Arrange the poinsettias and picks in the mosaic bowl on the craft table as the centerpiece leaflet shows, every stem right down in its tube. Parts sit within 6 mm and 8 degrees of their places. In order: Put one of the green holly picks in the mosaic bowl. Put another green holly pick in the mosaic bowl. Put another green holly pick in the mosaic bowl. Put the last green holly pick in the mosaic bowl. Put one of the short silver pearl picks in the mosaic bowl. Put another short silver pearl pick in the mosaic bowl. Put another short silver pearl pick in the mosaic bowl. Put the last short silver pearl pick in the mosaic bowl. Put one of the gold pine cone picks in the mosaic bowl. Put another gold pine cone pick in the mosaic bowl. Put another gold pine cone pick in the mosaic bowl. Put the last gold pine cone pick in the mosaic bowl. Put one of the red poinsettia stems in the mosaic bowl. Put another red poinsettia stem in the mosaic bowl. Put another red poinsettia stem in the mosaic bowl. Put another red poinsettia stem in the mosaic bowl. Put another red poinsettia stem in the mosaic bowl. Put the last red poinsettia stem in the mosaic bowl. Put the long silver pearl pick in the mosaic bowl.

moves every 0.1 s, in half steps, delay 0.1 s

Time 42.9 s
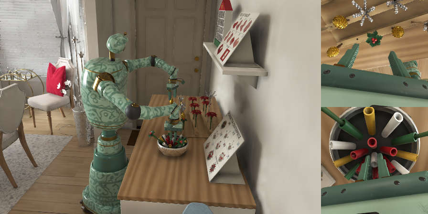C521 R523703625499600498401499510015e465635585 L525669745500600500449500414071e486605805

L499520502502498501500
L499544502
L499562502
L499566502
L499570502
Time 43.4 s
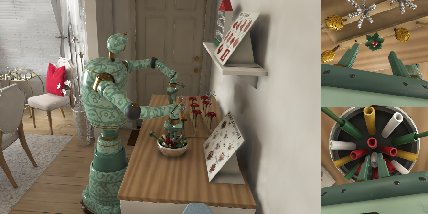C521 R523703625499600498401499510015e465635585 L525681745499600500450500414071e487611804

L499570502
L499560502
L499546502
L500526500
hold
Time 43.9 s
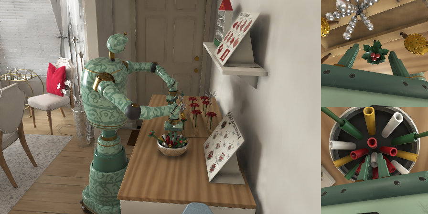C521 R523703625499600498401499510015e465635585 L525695746499600500450500414071e487619803

hold
L498498499500500500482
hold
hold
L500498500500500500496
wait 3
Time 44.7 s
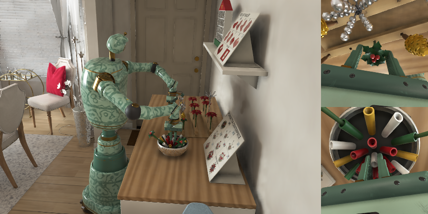C521 R523703625499600498401499510015e465635585 L525695745499600500450500414054e487619803

L500478500
L500456500
L499444502
L499440502499500502500e498462506
L498428499499502502500
